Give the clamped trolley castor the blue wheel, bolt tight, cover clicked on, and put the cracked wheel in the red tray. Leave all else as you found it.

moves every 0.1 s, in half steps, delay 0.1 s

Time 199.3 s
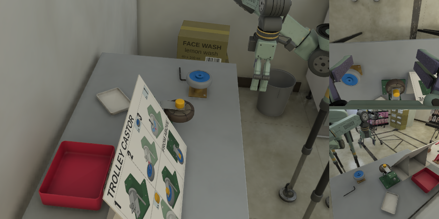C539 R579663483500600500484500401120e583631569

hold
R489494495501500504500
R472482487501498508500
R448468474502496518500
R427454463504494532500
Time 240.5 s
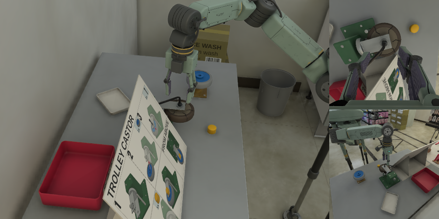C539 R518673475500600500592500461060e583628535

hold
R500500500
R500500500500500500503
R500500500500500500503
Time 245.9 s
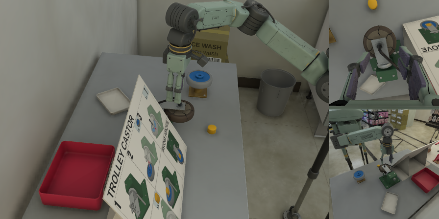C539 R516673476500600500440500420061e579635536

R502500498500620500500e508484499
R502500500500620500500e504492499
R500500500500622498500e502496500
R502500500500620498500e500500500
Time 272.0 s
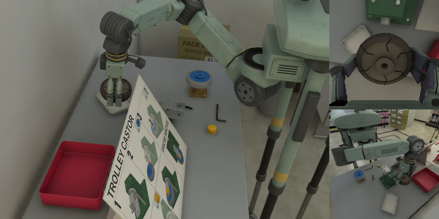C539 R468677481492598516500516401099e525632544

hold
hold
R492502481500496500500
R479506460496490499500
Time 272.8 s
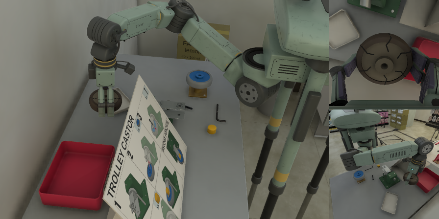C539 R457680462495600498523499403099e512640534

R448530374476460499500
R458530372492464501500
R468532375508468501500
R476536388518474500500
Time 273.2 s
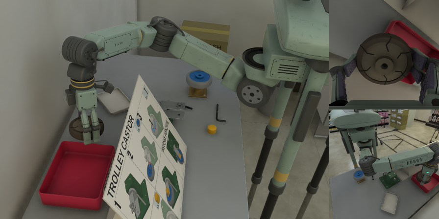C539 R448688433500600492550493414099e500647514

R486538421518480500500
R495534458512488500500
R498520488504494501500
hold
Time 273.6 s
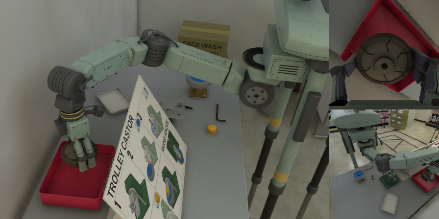C539 R447694425500600499557499418099e496649500

hold
hold
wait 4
R499512494
R498528486
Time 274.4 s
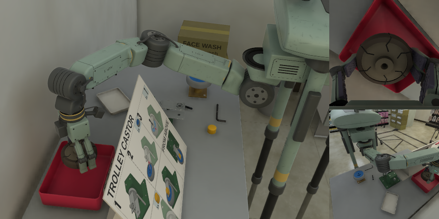C539 R447695425500600499557499418099e495649500

R498548482
R497556480500502500500
R500552486
R501538494
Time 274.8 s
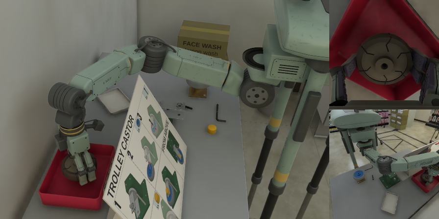C539 R446707421500600500556499417099e494654498

R500524500
R500516500
hold
R500504500500500500510
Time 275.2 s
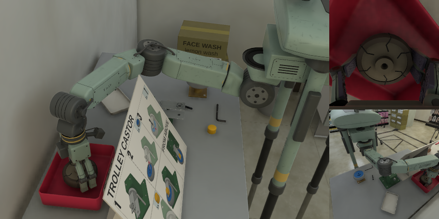C539 R446710421500600499556499417099e494656498

hold
hold
R500498500
hold
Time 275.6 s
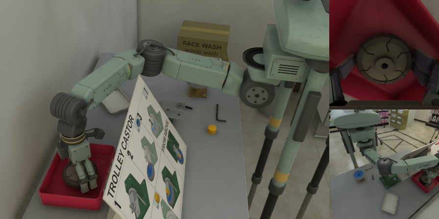C539 R446710421500600499556499417109e494656498

hold
hold
R500480500500500500508
R500456500
R500430502498502500500
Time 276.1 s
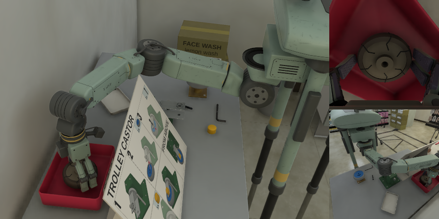C539 R446705421500600499556499417115e494654498

R497422508492506501500
R493426523474512501500
R493440543458518501500
R504450576449524498500
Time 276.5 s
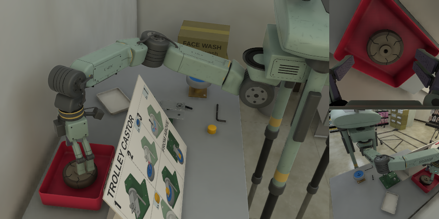C539 R445689427498598478548482414117e497651508

R519460600451528496500
R535474619465528494500
R548488625481526490500e577524631
R560498625494524487500
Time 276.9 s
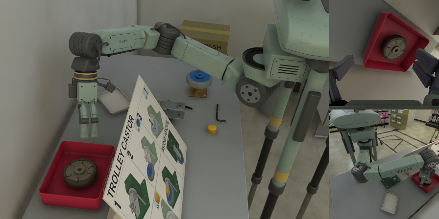C539 R453684452496591458529461413117e509658539

R565504629504524485500
R566508627512522484500
R566510625516520484500
R564508625516518486500
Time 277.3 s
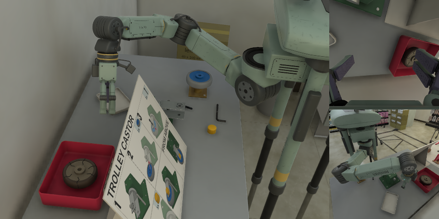C539 R464685475498593464513465407117e526658557

R563508629514516486500
R561508631512516484500e589492549
R557506632510516485500
R550502625506514487500
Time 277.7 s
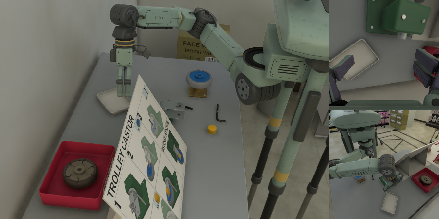C539 R476687502502596472499472404117e545658568

R545498615503512490500e582480526
R533498587501508492500e567472516
R522496560501506494500e543482509
R510500529e517498504
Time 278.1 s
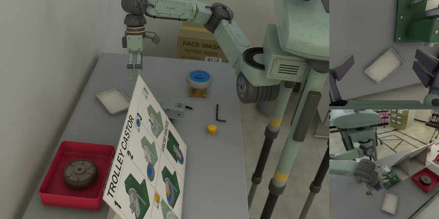C539 R484686521506596472490473404117e559655573

Re504500501
hold
R500500500500500500500
B499500500
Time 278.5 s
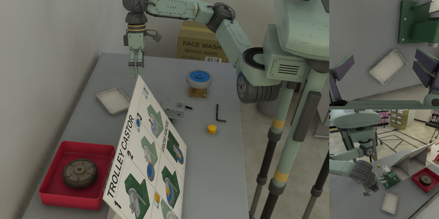C539 R484686522506596472490473404117e559655573

B495504500
B488510500
B480518500
B472526500
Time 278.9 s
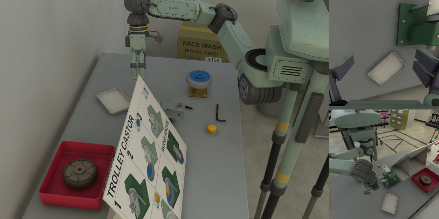C539 R489686516506596472490473404117e563655568

B466532500
B460536501
B457539501
B455541500
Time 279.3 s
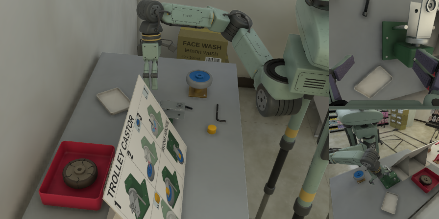C539 R503686498506596472490473404117e576655551

B456540500
B457540500
B461536501
B465532501
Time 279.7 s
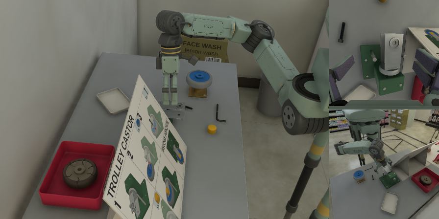C539 R516686481506596472490473404117e591655532

B471526500
B480518500
B488511500
hold
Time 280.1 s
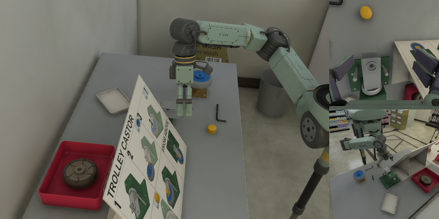C539 R524686470506596472491473404117e599655522

hold
hold
hold
hold
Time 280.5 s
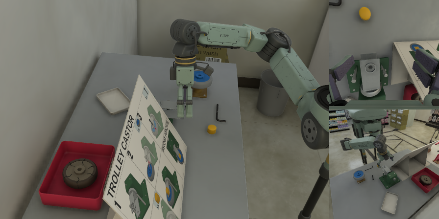C539 R523686471506596472491473404117e599655522

R506500519502502500500
R514500545504504499500
R524496580508510499500e547484506
R531492605510514499500e569458501
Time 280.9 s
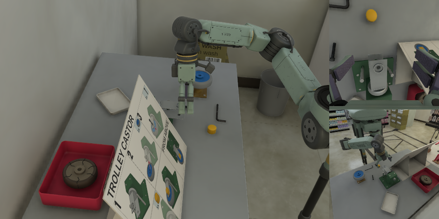C539 R526686480506597475487476404117e604654523

R536486622514516498500e572458499
R539486630516520500500e566476500
R539488636518522500500e558484499
R542492638520524499500
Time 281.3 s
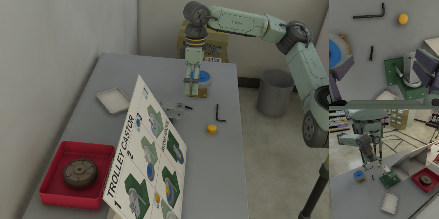C539 R533683507503599484474486405117e619648523

R538502624520524499500
R532514611520524501500
R519526574516520502500
R511532541512514502500
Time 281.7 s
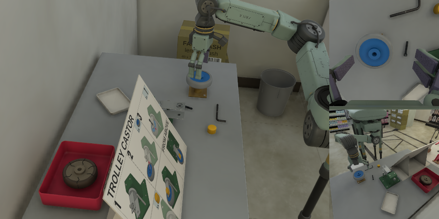C539 R540686530500600497457498410117e627648523

R504522514508506501500
hold
hold
hold
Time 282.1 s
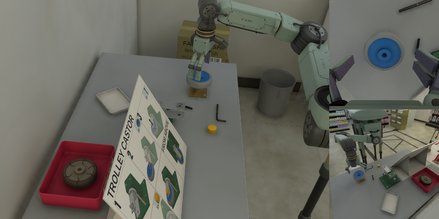C539 R540688531500600500456500410117e628649523

hold
R498500498
R498502498
R498502500
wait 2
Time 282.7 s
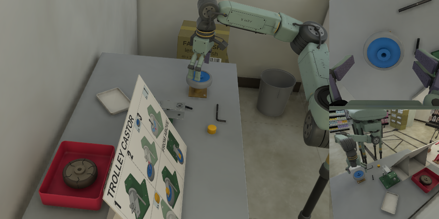C539 R540688531500600500456500410117e628649523

hold
R498514500
R498530500
R498540500
R500542502
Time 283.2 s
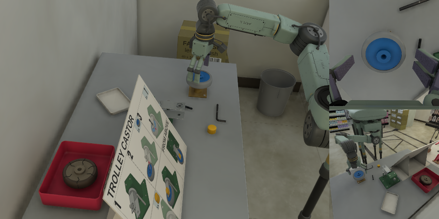C539 R540693531500600500456500410117e628651524

R500536500
R500530500
R500516500
hold
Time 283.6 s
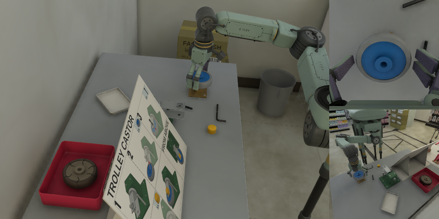C539 R540700531500600500456500410117e629655525

hold
R500500500500500500460
R500500500500500500460
R500500500500500500460
R500500500500500500460
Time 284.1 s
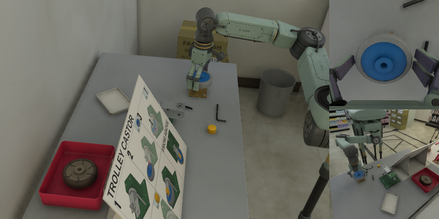C539 R540700531500600500456500410109e629654525

R500500500500500500460
R500500500500500500460
R500500500500500500490
R500500500500500500490
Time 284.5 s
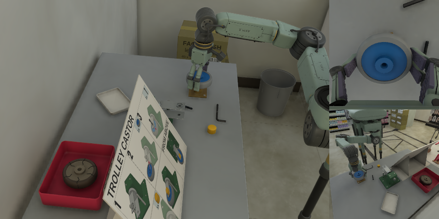C539 R540699531500600500456500410098e629654525

R500500500500500500490
hold
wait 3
R500484500498498500500
R499468494500496500500
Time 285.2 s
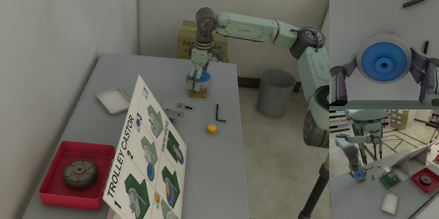C539 R540698531500600499457500410098e629654524

R498464470502490500500
R500472439506482499500
R506482404508478497500e503474494
R513490377507478495500e497472492
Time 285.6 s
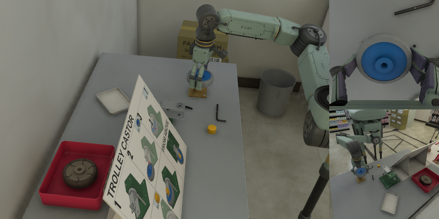C539 R540693520500600504466503406098e629650523

R513496361505480495500e487474494
R510500360499482496500e473480495
R502502361496482497500
R492506374492482499500
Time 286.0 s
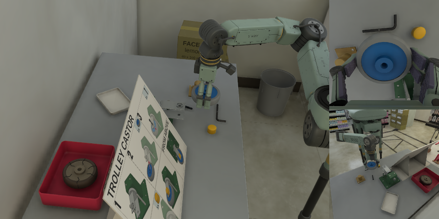C539 R543693491502600506480507402098e624645522

R477510400488484503500
R463512434488486503500
R456508471
R455502494496498502500
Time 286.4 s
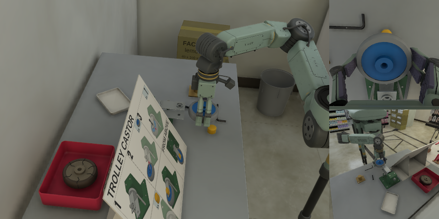C539 R536695476501600500489500401098e613647522

R460498503498500502500
R466498504
R478498505
hold
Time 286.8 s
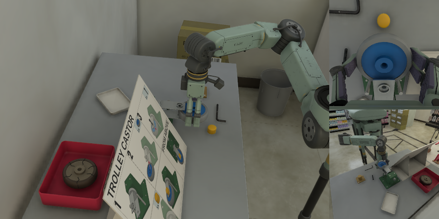C539 R529695477500600499489499401098e607647522

hold
hold
hold
R498498500
R492498501
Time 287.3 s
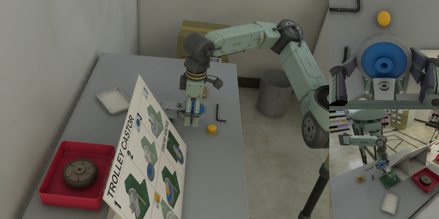C539 R529695477500600500489500401098e607647522

R488500500
R486500500
R488498502
hold
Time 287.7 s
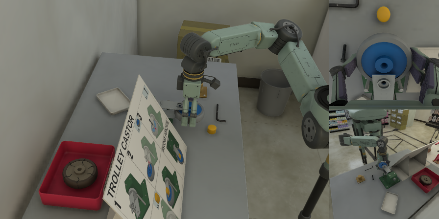C539 R527695477500600499489499401098e605647521

R498498500
hold
hold
R490498501
R480498503
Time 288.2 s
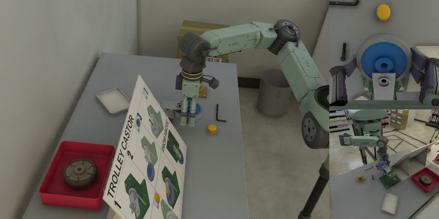C539 R525695477500600499489499401098e604647521

R474498503
R474498503e479492493
R476498503
R480498503
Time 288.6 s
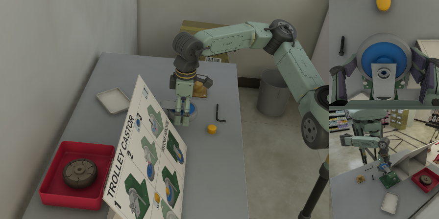C539 R521695478500600500489500401098e600646520

R488500502
R496502501502500500516
R500502500
R500500500500500500500
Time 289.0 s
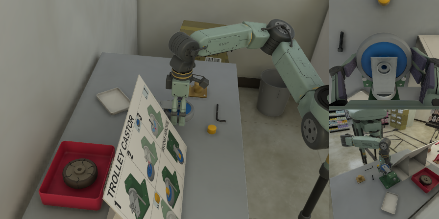C539 R519696478500600500489500401105e598646519

hold
hold
hold
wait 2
R502480500500500500460
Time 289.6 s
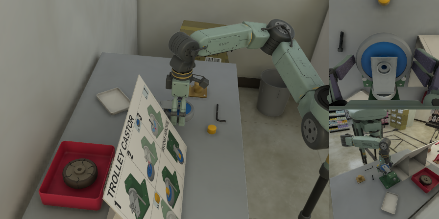C539 R519696478500600500489500401114e598646520

R500460500500502500460
R500452500500506500460
R500460502500514500460
R501468504500532500460
